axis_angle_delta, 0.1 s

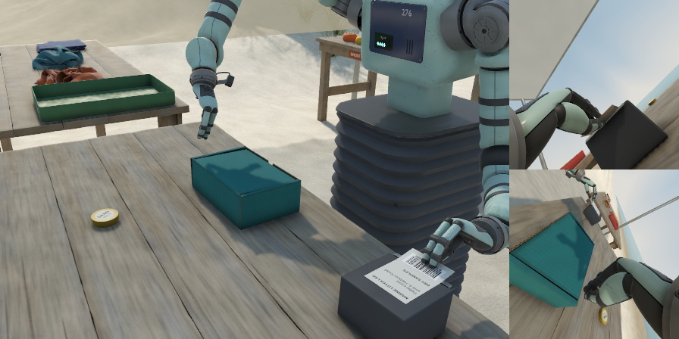R 578 -81 133, 26 2 -97, 18 98 7, 0, tips 11 34 104, 18 40 105, 3 42 105. L 429 480 80, 88 12 -47, -47 -5 -88, 0, tips 13 -37 104, 17 -46 105, 3 -46 105. Base. Camera 951 876 505, -43 -80 -41, -88 47 1

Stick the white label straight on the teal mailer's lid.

right position: 0.0 0.0 0.0; gripper: 0.0; thumb: 0.1 0.5 -0.1; index: 0.0 -0.1 0.0; middle: 0.0 -0.1 0.0
left position: -0.1 0.0 1.2; rotation: -0.39 0.92 -0.03 0.2; thumb: 0.1 -1.3 -0.5; index: 0.0 0.9 -0.3; middle: 0.0 0.6 -0.3
base: 0.0 0.0 0.0
